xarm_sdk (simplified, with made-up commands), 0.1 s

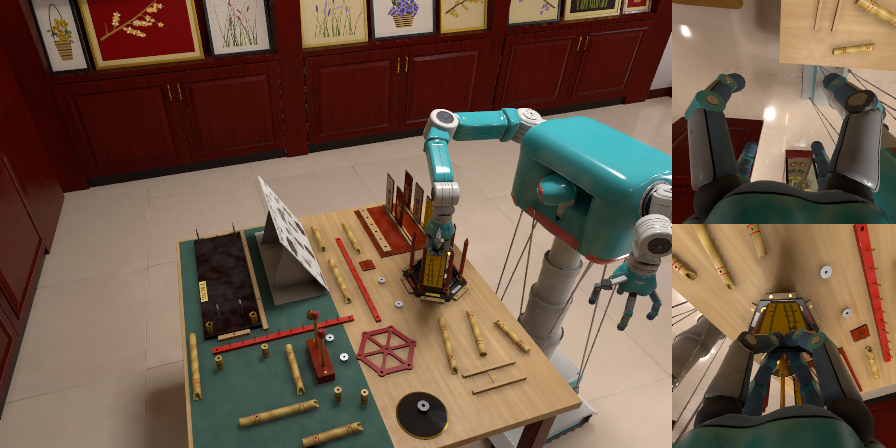R 487 -79 209, 0 0 -100, 9 -100 0, 5, tips 0 -9 122, 10 0 122, 0 9 123, -9 0 122. L 315 403 343, -1 -1 -100, 67 -74 0, 106, tips 0 60 123, 59 0 123, 0 -60 124, -60 0 123. Base. Camera 1228 865 1178, -31 -74 -59, -92 40 -2
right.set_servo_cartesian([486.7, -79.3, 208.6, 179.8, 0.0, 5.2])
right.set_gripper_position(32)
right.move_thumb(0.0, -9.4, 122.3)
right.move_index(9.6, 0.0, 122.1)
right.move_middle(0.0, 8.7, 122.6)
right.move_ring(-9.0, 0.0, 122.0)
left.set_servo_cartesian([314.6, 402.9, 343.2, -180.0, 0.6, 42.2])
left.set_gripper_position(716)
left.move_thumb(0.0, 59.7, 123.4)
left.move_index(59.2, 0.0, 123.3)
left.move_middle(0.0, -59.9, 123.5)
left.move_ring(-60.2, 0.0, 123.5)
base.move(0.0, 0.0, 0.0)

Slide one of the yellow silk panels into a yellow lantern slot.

right.set_servo_cartesian([476.4, -84.2, 204.3, 179.8, 0.1, 7.7])
right.set_gripper_position(0)
right.move_thumb(0.0, 2.4, 115.3)
right.move_index(-7.4, -1.0, 112.0)
right.move_middle(1.0, -9.4, 111.6)
right.move_ring(7.0, -1.0, 112.0)
left.set_servo_cartesian([314.6, 402.9, 343.3, -180.0, 0.6, 42.2])
left.set_gripper_position(717)
left.move_thumb(0.0, 59.5, 123.7)
left.move_index(59.6, 0.0, 123.2)
left.move_ring(-60.0, 0.0, 123.5)
